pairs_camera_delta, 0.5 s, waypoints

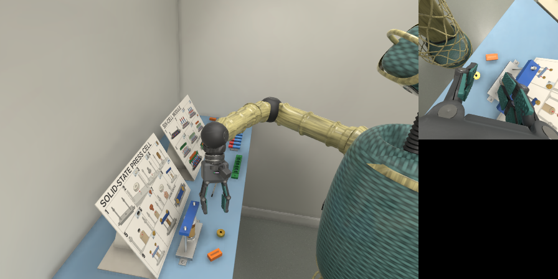R 18 216 856, 0 99 13, -98 3 -17, 54. Base. Camera 737, 3 -88 -47

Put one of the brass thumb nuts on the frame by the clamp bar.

position x=+27 y=+62 z=+40 rotation rx=+20.3 ry=-18.9 rz=-3.5 grip=+4 | base forward=+0 left=+0 turn_left=+0.0
